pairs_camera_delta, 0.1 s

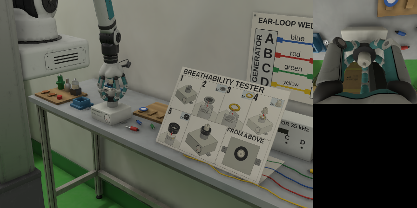R -187 -35 1531, -1 93 37, -12 36 -92, 52, tips 0 -34 147, 31 -10 146, 19 27 146, -21 28 146, -34 -11 146. Camera 624, 0 -93 -36

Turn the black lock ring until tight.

position x=-1 y=+0 z=-1 rotation rx=-0.1 ry=-0.7 rz=-0.3 grip=-15 thumb thumb_x=+0 thumb_y=+7 thumb_z=-3 index index_x=-9 index_y=+3 index_z=-3 middle middle_x=-5 middle_y=-8 middle_z=-3 ring ring_x=+5 ring_y=-9 ring_z=-3 little little_x=+10 little_y=+5 little_z=-4
